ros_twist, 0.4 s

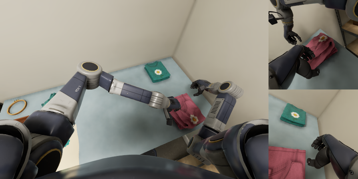R 459 -420 135, 2 8 -100, 100 -4 2, 44, tips 15 17 124, 21 77 125, 4 76 125, -13 77 122, -28 79 109. L 316 -229 132, 1 -9 -100, -27 96 -9, 44, tips 15 -17 124, 21 -76 125, 4 -76 125, -13 -77 122, -28 -79 109. Base. Head 0 58. Camera 102 -2 729, 53 0 -85, 0 -100 0

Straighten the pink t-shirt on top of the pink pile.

right_twist: {linear: {x: -0.002, y: 0.004, z: -0.016}, angular: {x: -0.06, y: 0.04, z: -0.28}}
right_gripper: {position: 0.044}
right_thumb: {thumb_x: 0.000, thumb_y: 0.000, thumb_z: 0.000}
right_index: {index_x: 0.000, index_y: 0.000, index_z: 0.000}
right_middle: {middle_x: 0.000, middle_y: 0.000, middle_z: 0.000}
right_ring: {ring_x: 0.000, ring_y: 0.000, ring_z: 0.000}
right_little: {little_x: 0.000, little_y: 0.000, little_z: 0.000}
left_twist: {linear: {x: 0.014, y: 0.015, z: -0.010}, angular: {x: 0.01, y: -0.04, z: -0.20}}
left_gripper: {position: 0.045}
left_thumb: {thumb_x: 0.000, thumb_y: 0.000, thumb_z: 0.000}
left_index: {index_x: 0.000, index_y: 0.000, index_z: 0.000}
left_middle: {middle_x: 0.000, middle_y: 0.000, middle_z: 0.000}
left_ring: {ring_x: 0.000, ring_y: 0.000, ring_z: 0.000}
left_little: {little_x: 0.000, little_y: 0.000, little_z: 0.000}
cmd_vel: {linear: {x: 0.000, y: 0.000}, angular: {z: 0.000}}
head: {pan: 0.00, tilt: 0.00}
